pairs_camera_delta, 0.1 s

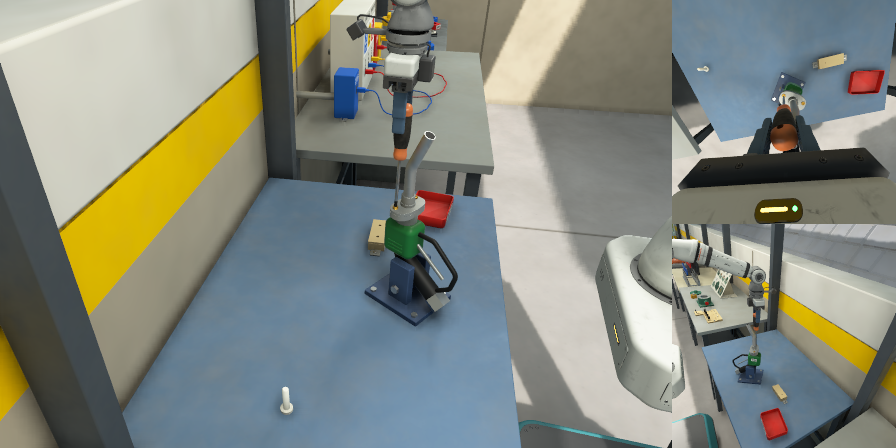R 112 -176 901, 0 84 55, 32 -52 79, 33. Base. Camera 744, 0 -84 -55

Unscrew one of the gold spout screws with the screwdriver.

position x=-1 y=+3 z=+1 rotation rx=+0.0 ry=-26.1 rz=-17.1 grip=-10
